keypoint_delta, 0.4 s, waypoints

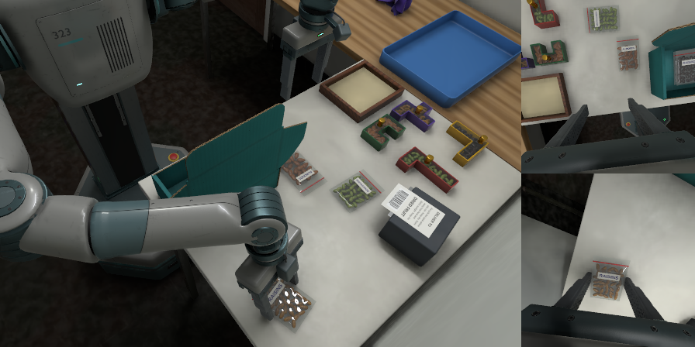R 79 729 217, 20 97 -16, 60 0 80, 75. L 132 598 677, 0 100 0, -78 0 -63, 91. Base. Camera 747, 5 82 57, 100 -6 0

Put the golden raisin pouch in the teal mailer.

R458435490501500504497500496 L500500500 B500500500
